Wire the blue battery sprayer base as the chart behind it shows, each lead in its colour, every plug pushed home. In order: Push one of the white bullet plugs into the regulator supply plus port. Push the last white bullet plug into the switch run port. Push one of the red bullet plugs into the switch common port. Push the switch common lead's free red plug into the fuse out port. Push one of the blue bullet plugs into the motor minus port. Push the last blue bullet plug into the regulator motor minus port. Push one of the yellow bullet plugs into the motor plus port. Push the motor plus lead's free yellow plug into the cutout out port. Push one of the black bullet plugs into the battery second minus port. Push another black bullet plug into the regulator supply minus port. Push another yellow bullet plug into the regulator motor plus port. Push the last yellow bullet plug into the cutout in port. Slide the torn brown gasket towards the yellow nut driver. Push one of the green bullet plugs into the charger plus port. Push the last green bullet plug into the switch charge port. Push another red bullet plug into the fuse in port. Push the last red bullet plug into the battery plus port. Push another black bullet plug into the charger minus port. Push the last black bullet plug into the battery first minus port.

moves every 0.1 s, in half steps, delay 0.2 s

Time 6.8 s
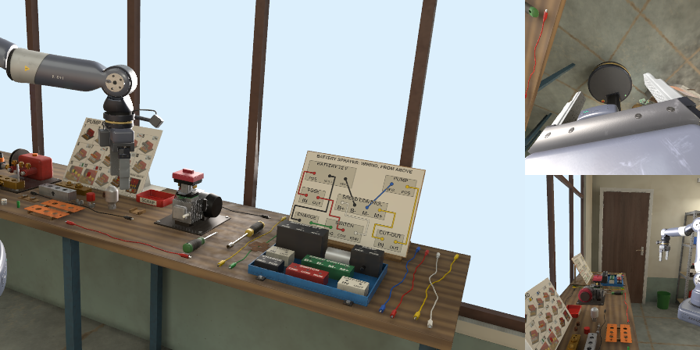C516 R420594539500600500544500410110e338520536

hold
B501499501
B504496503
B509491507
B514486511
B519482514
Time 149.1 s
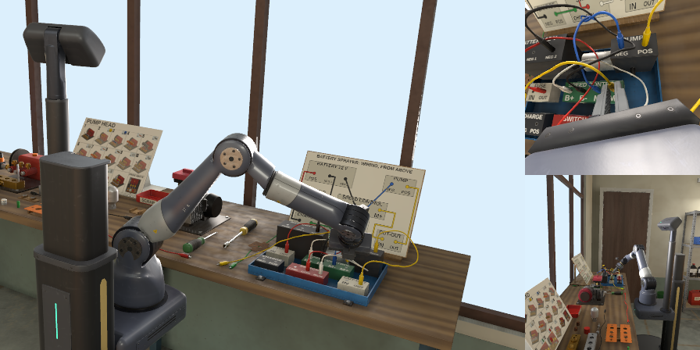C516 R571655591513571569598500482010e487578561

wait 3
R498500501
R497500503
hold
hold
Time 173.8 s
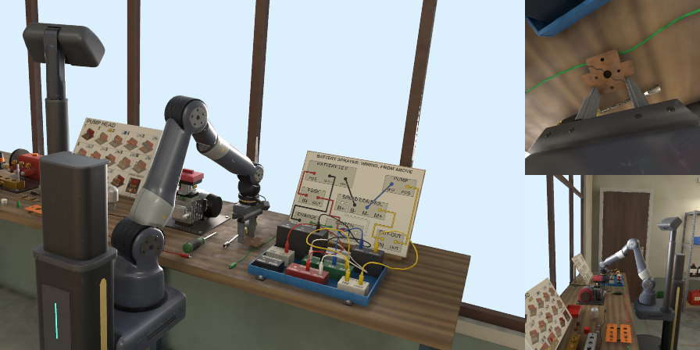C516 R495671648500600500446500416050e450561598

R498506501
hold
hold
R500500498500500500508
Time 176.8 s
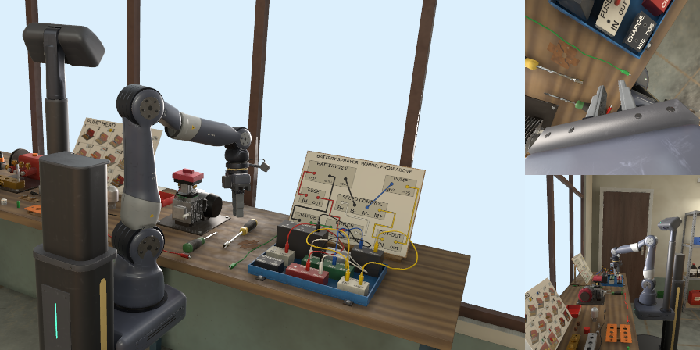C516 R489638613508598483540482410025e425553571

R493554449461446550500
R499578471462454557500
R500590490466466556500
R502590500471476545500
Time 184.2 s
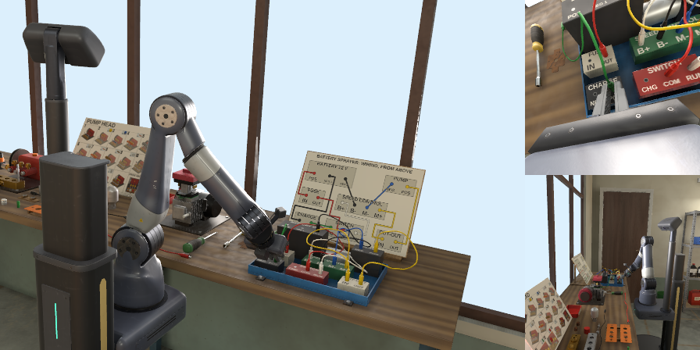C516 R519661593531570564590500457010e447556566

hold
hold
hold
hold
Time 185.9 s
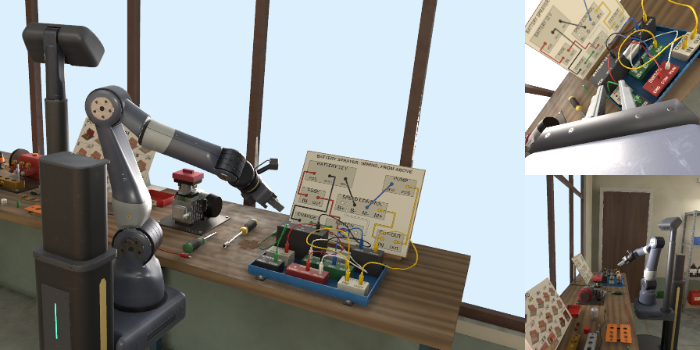C516 R518621599560560553545530416025e405555571

R506486571546536542500
R502496577543534543500
R500502578542534547500
R500512580541534551500
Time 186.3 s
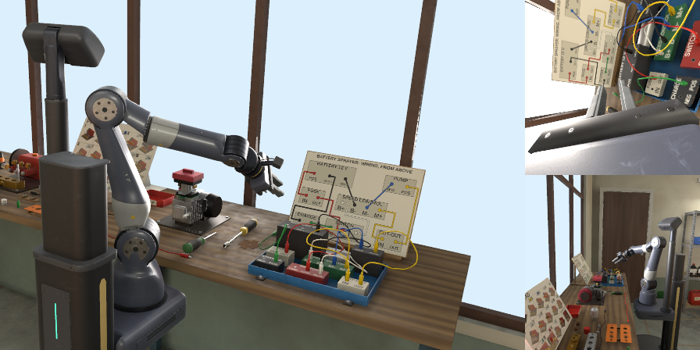C516 R519615614558559556508565424025e407555567

R499520582539534550500
R497528582535536551500
R495534581533536551500
R495542581531536552500
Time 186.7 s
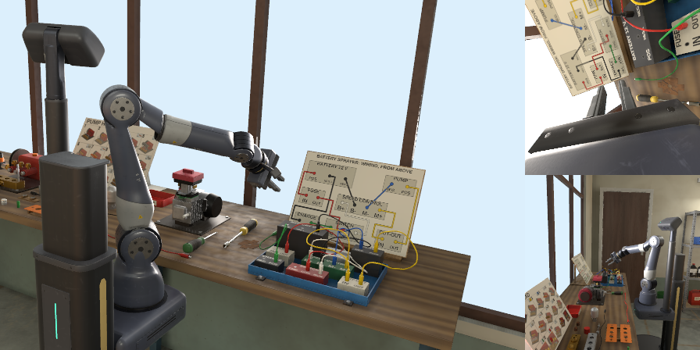C516 R519617631551561560464579450025e416553567

R495550581526536553500
R494558579524538553500
R493566574521540552500
R496574571517542549500
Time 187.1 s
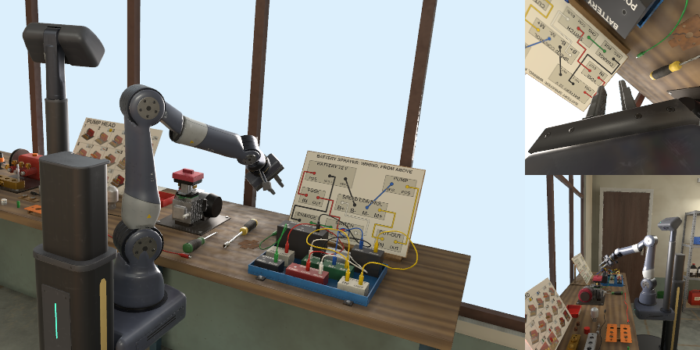C516 R518626649542567561425564482025e428553572

R497580565515542549500
R501590556514544546500
R505598546510544544500
R512590529506538536500
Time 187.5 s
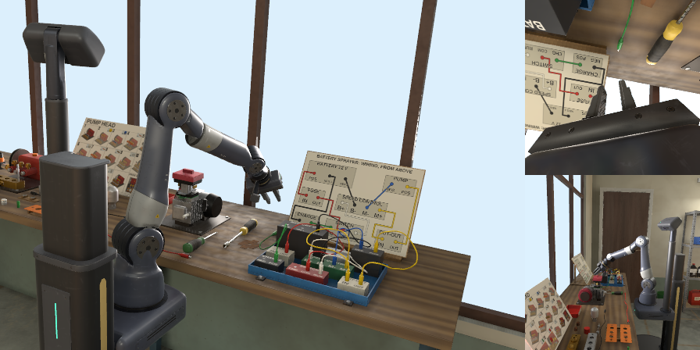C516 R517642665534573558406531516025e442556585

R516578510502532527500
R513556497500522518500
R510534492498512510500
R506516493499504504500
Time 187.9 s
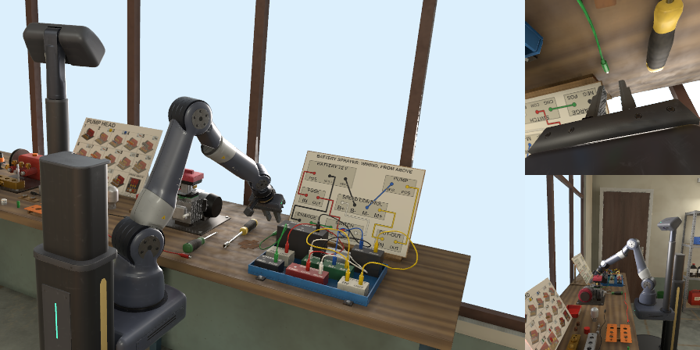C516 R520662672529580552411504545025e455562597

hold
hold
hold
R499510496500498500500
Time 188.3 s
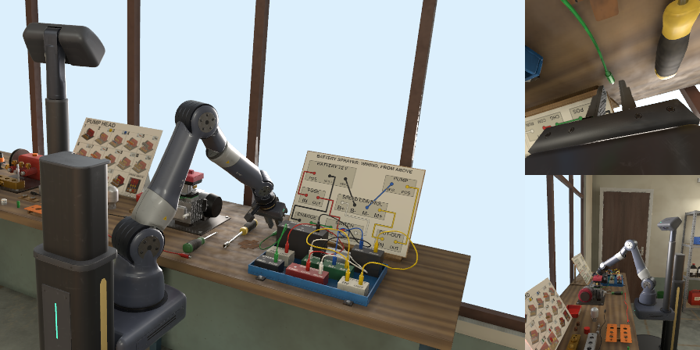C516 R521667671528582550413500549025e457564599

R497520493500496500500
R499518496
R500510500
R500508500
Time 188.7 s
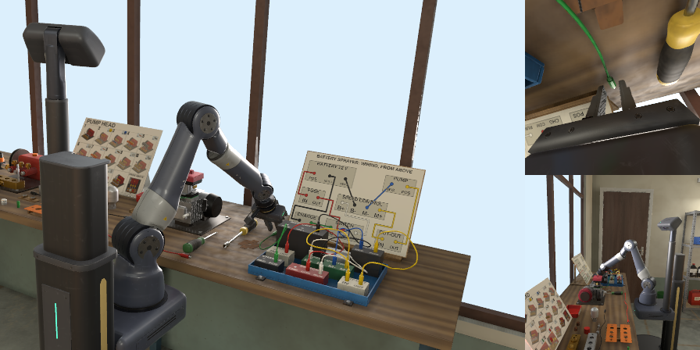C516 R521670671527582551412500548025e459565600

R498508500
R499508498
hold
R500504498
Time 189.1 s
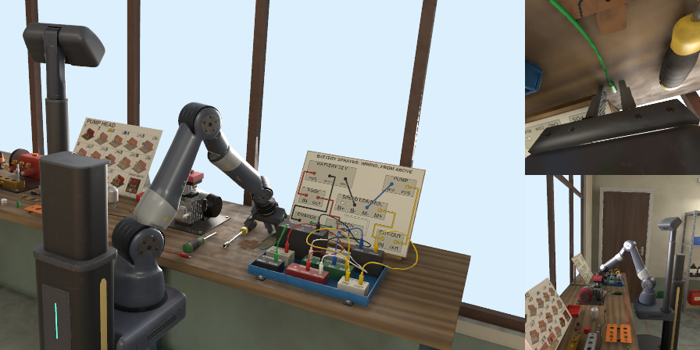C516 R521672671527582551412500548025e460565601

hold
hold
R500504500500500502475
hold
hold
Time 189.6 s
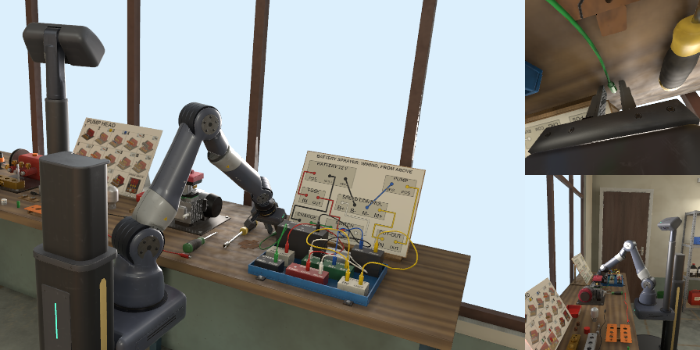C516 R521672671528582551412500548024e460566601

R496504501
hold
hold
R488490505500496498500
R479472509501492496500
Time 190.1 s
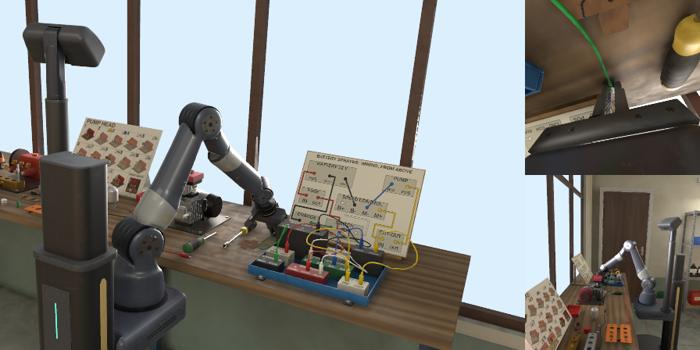C516 R521672671527582551412500548010e460566601

R474440506503484488500
R469416499501472478500
R476404482498458467500
R486408462493450459500
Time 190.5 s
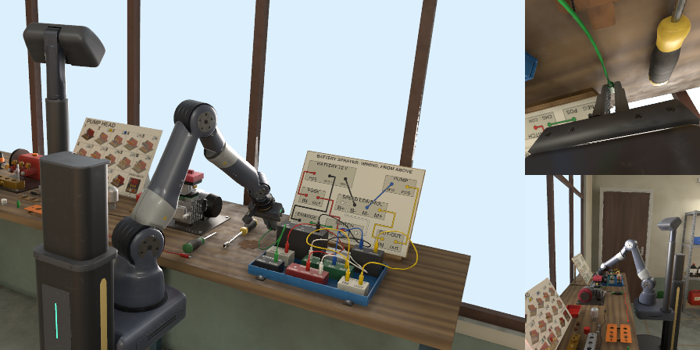C516 R517666672528580553409504541010e455563598

R500416447488448454500
R508430440485448451500
R514440433483450449500
R517448430483452451500
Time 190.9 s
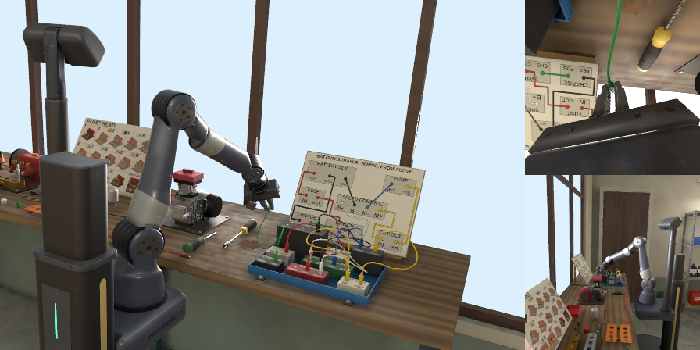C516 R514644663531573560407538502010e440555582

R519454426479452450500
R520462425477454449500
R520468423477454447500
R520474423475456449500
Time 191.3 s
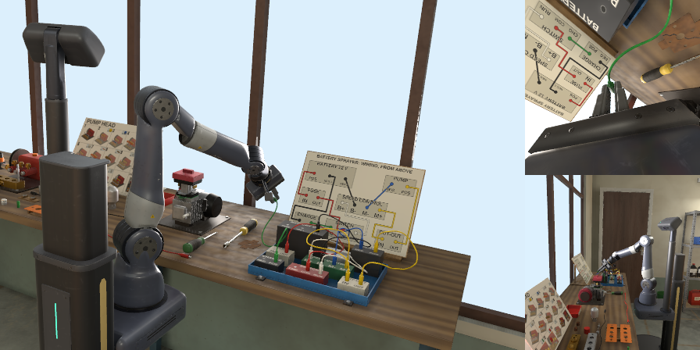C516 R517634650535570563429563469010e434553575

R523480421473456450500
R523484421473456450500
R521490421473458450500
R519496420471458450500
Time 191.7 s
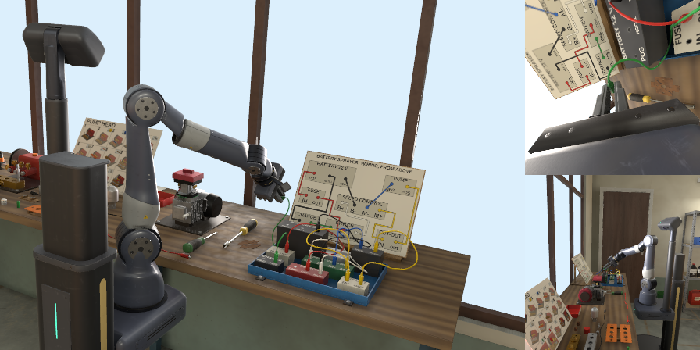C516 R522628632539567563473574439010e427553571

R518502424470458452500
R518508424468456451500
R518516424470456454500
R517524426471458456500
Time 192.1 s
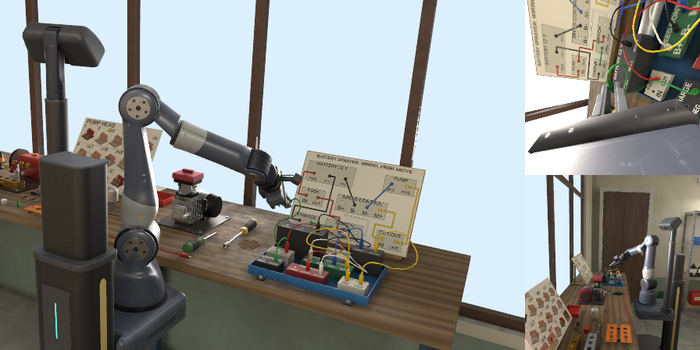C516 R526627615543564563522561424010e426553570

R517532430473458457500
R514540433473456457500
R510554439477456460500
R508566447482458465500
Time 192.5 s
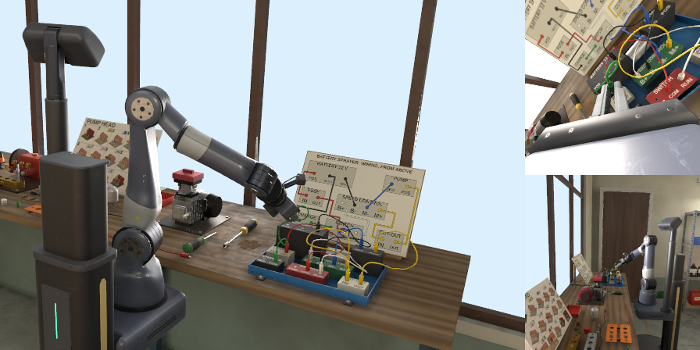C516 R530632599544562564563530428010e432553569

R509574463488464474500
R507570481493472486500
R503556495497482495500
R501534502500492500500
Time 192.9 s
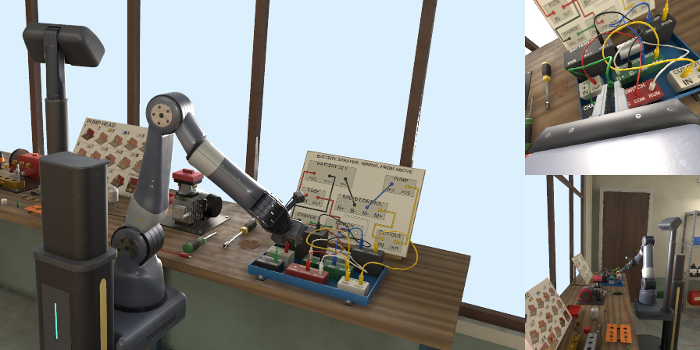C516 R532645588539560570586502450010e448556564

R501516504
hold
hold
hold
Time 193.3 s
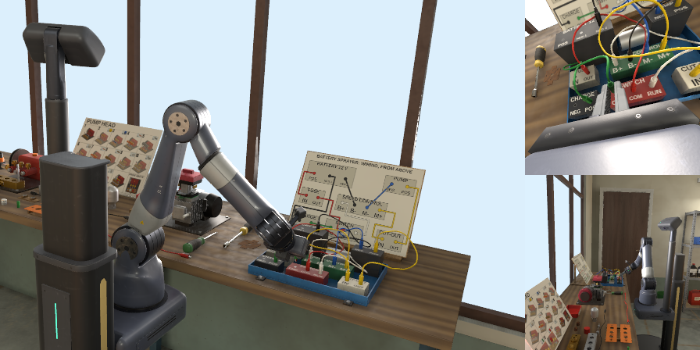C516 R533654587534560572590500457010e456559561

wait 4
R500512502
R499524504
R500524502
R498518500
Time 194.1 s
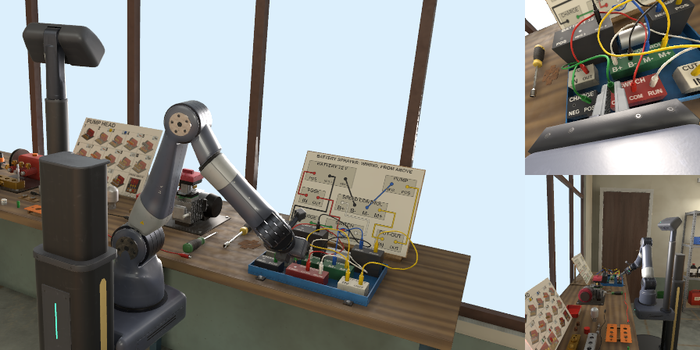C516 R533657587534560572590500457010e458560560

R498518500
R500522500
R500522500
R500522502
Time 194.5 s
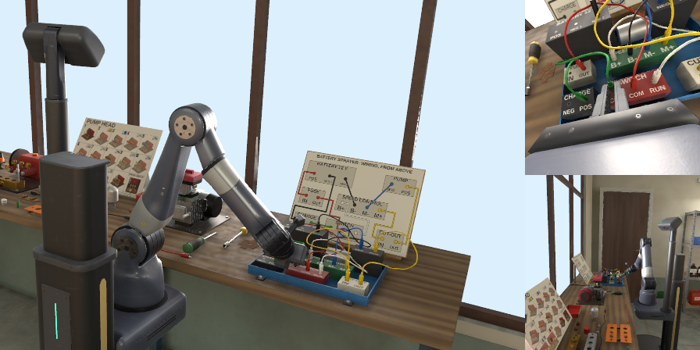C516 R533660587534559573590500457010e460561560

hold
hold
R500512502
R500506502
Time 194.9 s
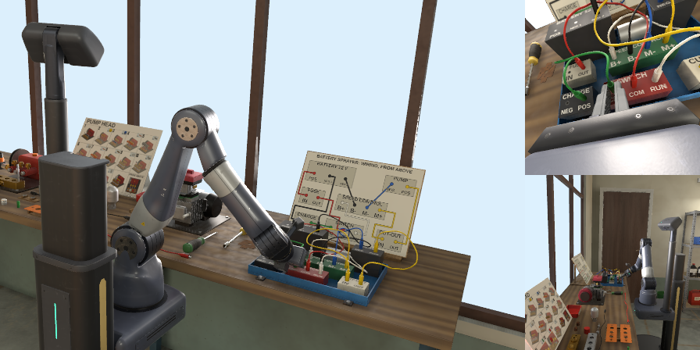C516 R533661587535558574590500457010e462561559

hold
hold
R500500500500500500500
hold
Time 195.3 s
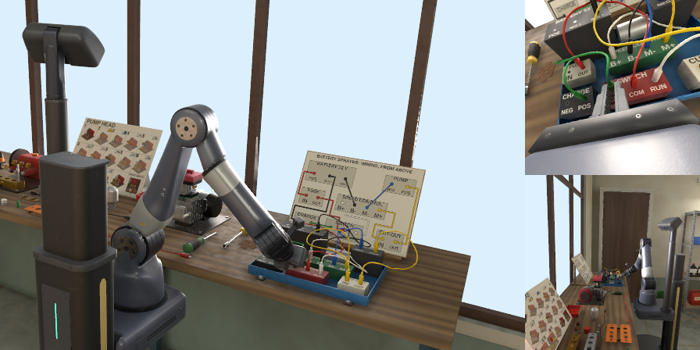C516 R533661587535559573590500457010e461561559

hold
hold
R500500500500500500514
hold
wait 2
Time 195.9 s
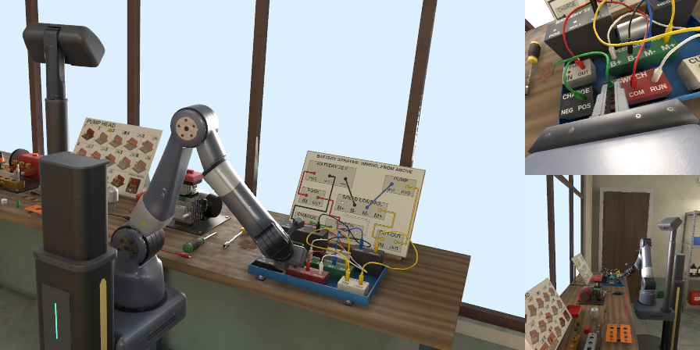C516 R533661587535559573590500457016e462561559

hold
R496490493498502500500
R490476483497506495500
R480450471496510491500
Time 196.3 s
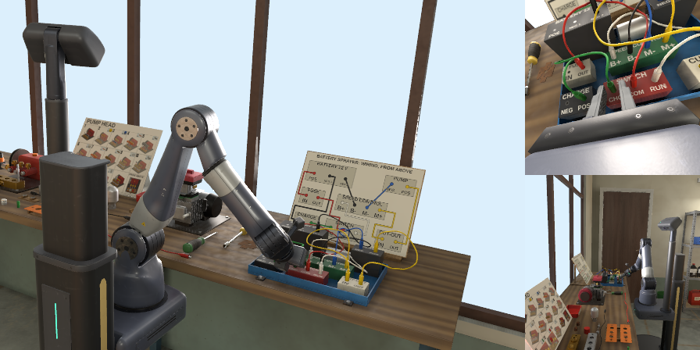C516 R533661587535559573590500457024e462561559

R470424460493512486500
R458406468483506486500
R447398481471498491500
R429414506462490503500
